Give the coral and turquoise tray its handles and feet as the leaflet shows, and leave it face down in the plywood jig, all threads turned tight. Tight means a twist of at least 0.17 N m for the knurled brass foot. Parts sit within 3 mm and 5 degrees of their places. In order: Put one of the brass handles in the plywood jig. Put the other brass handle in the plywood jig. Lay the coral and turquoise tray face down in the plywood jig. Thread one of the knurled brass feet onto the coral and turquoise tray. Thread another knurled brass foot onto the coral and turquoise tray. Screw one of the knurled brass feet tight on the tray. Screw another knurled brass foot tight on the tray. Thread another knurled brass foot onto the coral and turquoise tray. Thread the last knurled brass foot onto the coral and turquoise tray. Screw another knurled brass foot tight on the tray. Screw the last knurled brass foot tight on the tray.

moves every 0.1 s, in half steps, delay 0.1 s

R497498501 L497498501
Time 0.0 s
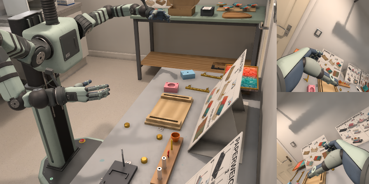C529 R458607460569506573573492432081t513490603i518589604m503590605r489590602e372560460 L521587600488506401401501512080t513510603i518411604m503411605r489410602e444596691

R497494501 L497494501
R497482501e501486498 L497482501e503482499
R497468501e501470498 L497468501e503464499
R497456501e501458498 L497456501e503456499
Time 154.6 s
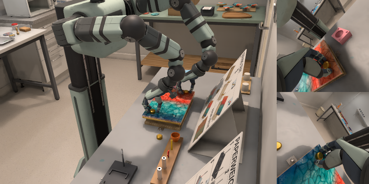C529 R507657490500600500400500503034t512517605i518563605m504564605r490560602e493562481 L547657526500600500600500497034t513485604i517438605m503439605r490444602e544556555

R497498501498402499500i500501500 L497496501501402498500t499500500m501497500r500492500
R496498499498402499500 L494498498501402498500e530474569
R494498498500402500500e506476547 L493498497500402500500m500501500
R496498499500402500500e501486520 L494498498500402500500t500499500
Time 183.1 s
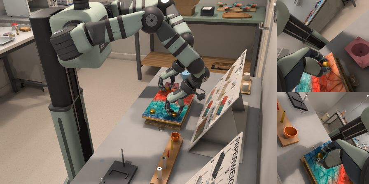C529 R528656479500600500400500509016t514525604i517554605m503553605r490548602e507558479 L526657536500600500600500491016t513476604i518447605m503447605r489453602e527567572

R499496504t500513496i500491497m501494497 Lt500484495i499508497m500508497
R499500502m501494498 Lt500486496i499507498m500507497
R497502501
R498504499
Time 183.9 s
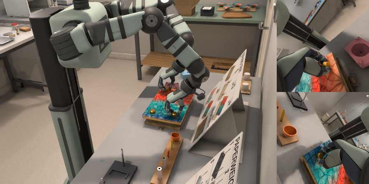C529 R528657480500600500400500509016t513525604i518554605m503554605r490548602e507559479 L526657536500600500600500491016t513476604i518447605m503447605r489453602e527567572

Rt501514496i499491497
R497498501500506500500 L498500499500506500500t500483495i500509497
R496498500498542499500 L498500499500544500500t500486496i500507497
R496500499498582499500t501515495 L498500499499584497500
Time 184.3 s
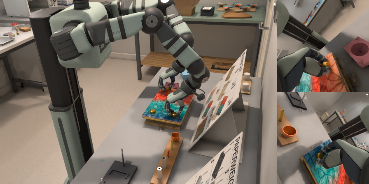C529 R528657480500600499402500522016t513524604i518554605m503553605r490548602e507558475 L526657536499600500597501478016t513476604i518448605m503447605r489453602e526566566

R496500499501602498500t500514496m501494498 L499500497499600497500t500485495i499508497
R496498499501604498500 L499498497500604500500t500483494i499509497m501508497
R496498500500604500500t502516495i500490497m501493497 L499500497500604500500t499481494i499511497
R497498501500604500500t503518494i499489497m501492497 L498500499498604499500m501509497e460476431
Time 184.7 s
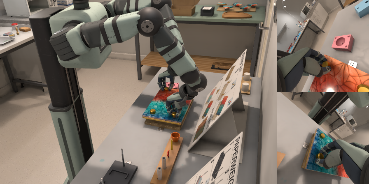C529 R528657480500600500446500584016t512525604i518553605m503554605r490548602e504553455 L526657536500600500554500416016t514475604i518447605m503447605r489453602e518558544

R497500501500606500500t503520493i499488496m501491496 L498500499498604499500t499482494e474486460
R497500501498606499500 L498500499498604499500m501509496e480488473
R497500501498604499500 L496502499498604499500e488488487
R497500501498604499500 L496502499498604499500e493488495
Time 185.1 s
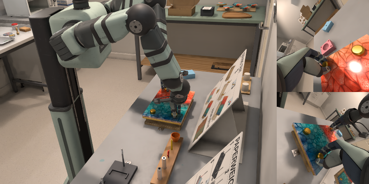C529 R528657480500600500522500598016t512525604i517553605m504554605r490548602e497547442 L527657535500600500479500402015t514476604i518448605m503447605r489453602e513554538

R497500501498604499500 L496500499498604499500e502488507
R497500501498602499500 L496500500498604499500e503490510
R497500501498598499500 L496502500498598499500e516498525
R498500499498594499500e512498524 L496500500497592501500
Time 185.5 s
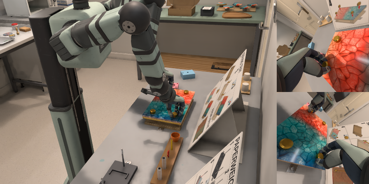C529 R528657480500600501584500555016t512525604i517554605m504554605r490548602e495545440 L526657534500600501416501445015t514476604i518448605m503447605r489453602e514552540

R498500499497584501500 L496500500497582501500
R496500500498572499500t503519494m500492497e527498559 L496500500498572499500
R496500500498566499500t502518494 L496500500498566499500
R498500499500562500500t502519493m500491497 L496502500497562501500
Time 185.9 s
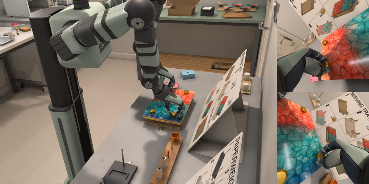C529 R528657481500600501600500501016t513525604i517554605m503554605r490548602e500545452 L526657534500600500400500500015t514476604i518448605m503447605r489453602e517549547

R500500500498556499500 L495502502499556502500e518480560
R500498500498552499500t501516495i500489497m500493498 L495500502500550500500
R498498499498550499500t501515495i500491497 L496500500500550500500
R498498499498550499500m501493497 L496500500499550502500
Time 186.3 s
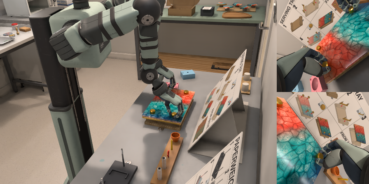C529 R528657480500600500592500462016t513525604i518554605m503553605r490548602e504548467 L526657534500600501408500539015t513476604i518448605m503447605r489453602e521546563

R500498500498552499500t501514496m501494497 L495500502497550501500
R500498500500552500500 L497500501497552501500
R498498499500550500500i499492498 L497500501497552501500
R498498499500556500500t502518494i499491497m500493497 L497500501498558499500t498481493
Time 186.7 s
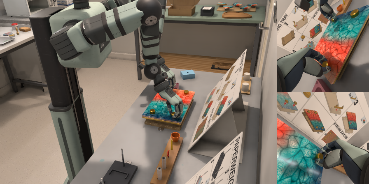C529 R528657480500600500571500430016t513524604i518553605m504553605r490548602e505550475 L525657535500600500429500570015t514476604i518448605m503447605r489453602e523547584

R498498499498576499500i499490497 L497500501500576500500
R498500499498592499500t502516495i499491497 L497498501499594502500
R499500497500600500500t502514496i499492498m501494498e505530527 L497498501497602501500
R499498497500602500500t502516495i499491497m501493497e503526527 L499498502497604501500
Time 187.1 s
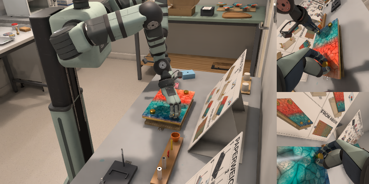C529 R528657480500600500513500401016t513525604i517553605m503553605r490548602e506556481 L525657535500600500485500599015t512476604i518448605m503447605r489453602e522547590

R498498499500602500500t503518494i500489497e502528522 L499498502498606499500
R499500497501604498500t503520493i500488496m500491496e502528522 L499498502500606500500
R497498497500604500500e503526510 L499498502500606500500
R497498497500602500500e504532500 L499498502499606502500
